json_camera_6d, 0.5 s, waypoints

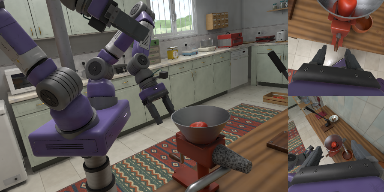R -10 -150 499, 85 49 20, 10 23 -97, 94. L 80 77 751, 46 88 -13, -79 33 -52, 59. Camera 504, -13 -95 -27
{"right": {"position": [-0.010, -0.150, 0.499], "rotation": [0.522, -0.840, -0.148, 0.098, 0.231, -0.968], "gripper": 0.094}, "left": {"position": [0.080, 0.077, 0.751], "rotation": [0.411, -0.344, -0.844, -0.787, 0.333, -0.519], "gripper": 0.059}}

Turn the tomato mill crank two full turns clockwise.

{"right": {"position": [-0.010, -0.149, 0.499], "rotation": [0.522, -0.840, -0.148, 0.098, 0.231, -0.968], "gripper": 0.094}, "left": {"position": [0.100, 0.206, 0.780], "rotation": [0.350, -0.371, -0.860, -0.796, 0.365, -0.482], "gripper": 0.055}}
